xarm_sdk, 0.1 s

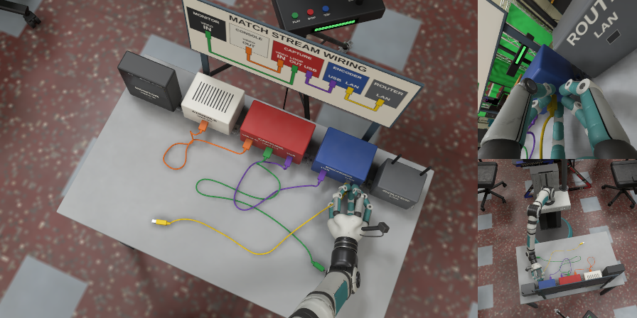R 814 -177 47, 94 24 -24, -30 25 -92, 20, tips 0 -19 145, 18 -6 144, 8 13 144, -9 17 145, -16 -9 144. Base. Camera 386 -43 1403, 27 13 -95, 43 -90 0
arm.set_servo_cartesian([814.2, -176.7, 47.2, -104.8, 17.7, -80.5])
arm.set_gripper_position(106)
arm.move_thumb(0.0, -18.9, 144.9)
arm.move_index(17.6, -5.6, 144.0)
arm.move_middle(8.1, 13.3, 144.2)
arm.move_ring(-9.2, 16.9, 144.8)
arm.move_little(-15.6, -8.8, 144.4)
base.move(0.0, 0.0, 0.0)

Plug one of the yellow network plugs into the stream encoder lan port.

arm.set_servo_cartesian([814.7, -176.1, 47.4, -104.9, 17.6, -80.5])
arm.set_gripper_position(0)
arm.move_thumb(0.0, -5.9, 137.9)
arm.move_index(-0.4, 0.4, 133.0)
arm.move_middle(-1.9, -1.7, 133.2)
arm.move_ring(0.8, -1.1, 132.9)
arm.move_little(2.4, 1.2, 132.4)
base.move(0.0, 0.1, 0.0)
